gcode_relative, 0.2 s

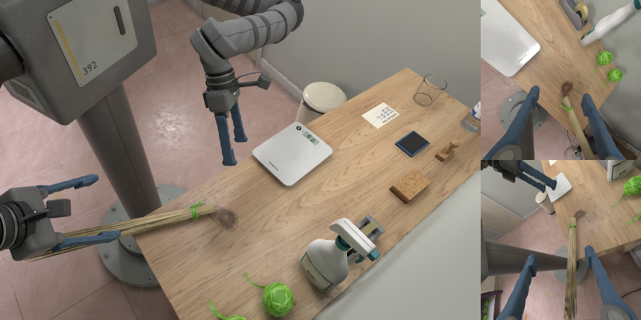R 281 -251 247, 6 67 -74, 80 -47 -36, 102. L 404 53 192, 37 -21 -90, 23 -92 31, 92. Camera 622 -362 799, -25 52 -81, 86 51 6

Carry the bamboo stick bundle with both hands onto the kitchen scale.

T1 G91 G1 X-21.7 Y-19.4 Z-32.5 A-1.3 B2.4 C-0.2 S95.7
T2 G91 G1 X-16.8 Y-39.2 Z-19.6 A1.9 B1.6 C5.2 S82.6
